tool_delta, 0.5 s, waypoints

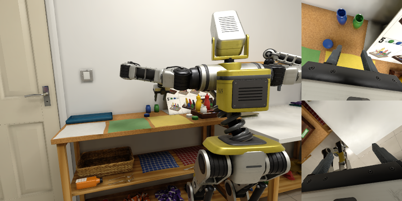R 716 109 1018, 0 100 0, 98 0 -22, 110. L 61 174 1219, -12 85 51, 97 0 23, 55. Base. Camera 301, -1 15 99, 100 4 0

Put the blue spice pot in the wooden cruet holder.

R500500500 L574440601500500500500 B500500500
